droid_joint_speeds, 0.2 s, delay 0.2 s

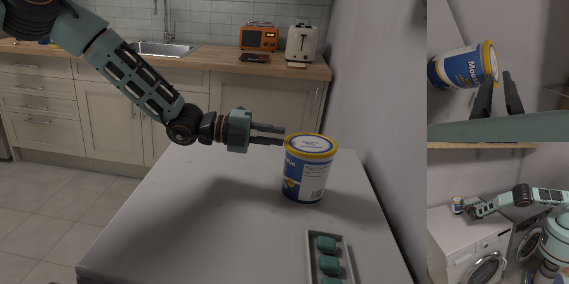R joints -22 79 -36 73 76 -46 76, 835 -148 138, 70 -71 0, 0 0 100, 16. Torso joints 220. Camera 368 -558 415, 50 75 -44, 84 -54 4

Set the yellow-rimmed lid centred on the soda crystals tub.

[0.01, 0.00, 0.00, -0.01, 0.00, 0.00, -0.01, 0.79, 0.000]
